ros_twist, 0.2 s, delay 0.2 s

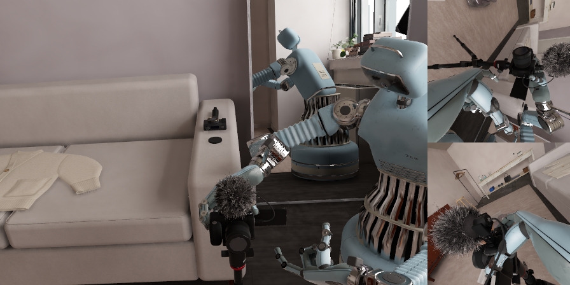R 809 -178 713, 56 73 -38, 72 -66 -20, 108, tips 16 24 127, 24 147 128, 6 150 127, -12 153 122, -27 146 107. L 714 -15 665, -66 -67 36, -33 68 66, 76, tips 17 -24 126, 26 -170 121, 6 -63 69, -9 -58 62, -21 -58 57. Camera 1366 388 1296, -61 -67 -43, -71 70 -6

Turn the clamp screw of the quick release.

right_twist: {linear: {x: -0.002, y: -0.001, z: -0.001}, angular: {x: 0.00, y: 0.00, z: 0.00}}
right_gripper: {position: 0.093}
right_thumb: {thumb_x: 0.000, thumb_y: 0.000, thumb_z: 0.000}
right_index: {index_x: 0.000, index_y: 0.000, index_z: 0.000}
right_middle: {middle_x: 0.000, middle_y: 0.000, middle_z: 0.000}
right_ring: {ring_x: 0.000, ring_y: 0.000, ring_z: 0.000}
right_little: {little_x: 0.000, little_y: 0.000, little_z: 0.000}
left_twist: {linear: {x: 0.032, y: -0.088, z: 0.010}, angular: {x: 0.01, y: 0.00, z: -0.01}}
left_gripper: {position: 0.075}
left_thumb: {thumb_x: 0.000, thumb_y: 0.000, thumb_z: 0.000}
left_index: {index_x: 0.000, index_y: 0.000, index_z: 0.000}
left_middle: {middle_x: 0.000, middle_y: 0.000, middle_z: 0.000}
left_ring: {ring_x: 0.000, ring_y: 0.000, ring_z: 0.000}
left_little: {little_x: 0.000, little_y: 0.000, little_z: 0.000}
